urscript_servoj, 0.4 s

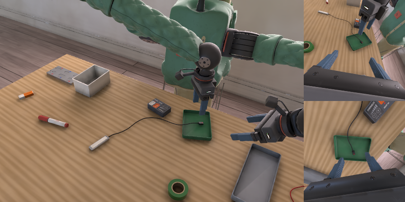R joints 129 14 -109 117 -59 67 -32, 535 133 949, 0 1 -100, -85 -53 -1, 64. L joints 117 68 -110 109 149 -78 103, 641 294 992, -29 -71 -64, -93 37 0, 96. Torso joints 457. Camera 1246 217 1541, -72 -28 -64, -37 93 1
servoj([2.2515, 0.2503, -1.9105, 2.0440, -1.0220, 1.1717, -0.5563]) # right
rq_move(107) # right
servoj([2.0501, 1.1829, -1.9124, 1.9069, 2.6058, -1.3576, 1.8057]) # left
rq_move(33) # left
set_torso([0.457])

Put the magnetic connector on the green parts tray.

servoj([2.2770, 0.3206, -1.8848, 2.0537, -0.9905, 1.2328, -0.5985]) # right
rq_move(93) # right
servoj([2.0491, 1.1831, -1.9126, 1.9052, 2.6062, -1.3586, 1.8039]) # left
